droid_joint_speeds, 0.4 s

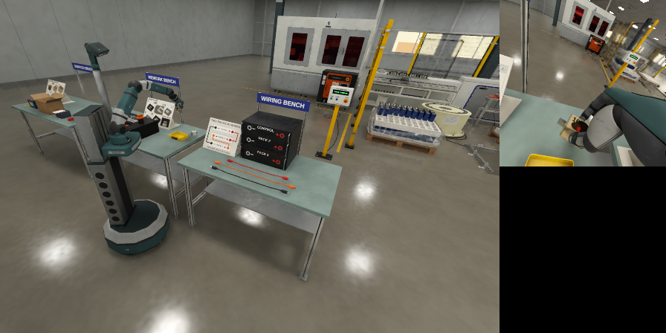R joints -59 34 79 27 26, 394 609 1098, -18 22 -96, 79 62 0, 12, tips 15 26 124, 15 62 126, 7 45 63. Torso joints 651. Base. Camera 857 -1598 1804, 11 84 -53, 99 -9 6

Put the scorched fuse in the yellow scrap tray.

[0.00, -0.07, 0.32, -0.26, 0.00, 1.00, -0.004, -0.020, 0.010, -0.005, 0.017, 0.011, 0.000, 0.000, 0.000, 0.000, 0.000, 0.000, 0.000]
